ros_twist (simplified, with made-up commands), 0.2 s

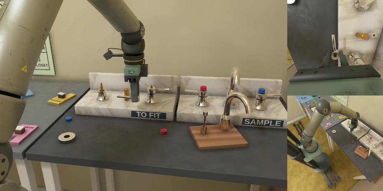R 580 -131 94, 0 0 -100, 100 8 0, 27. Base. Camera -247 -346 460, 90 20 -39, 21 -98 -3

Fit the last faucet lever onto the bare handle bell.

twist: {linear: {x: 0.101, y: 0.181, z: 0.100}, angular: {x: 0.02, y: 0.00, z: -0.06}}
gripper: {position: 0.000}
cmd_vel: {linear: {x: 0.000, y: 0.000}, angular: {z: 0.00}}
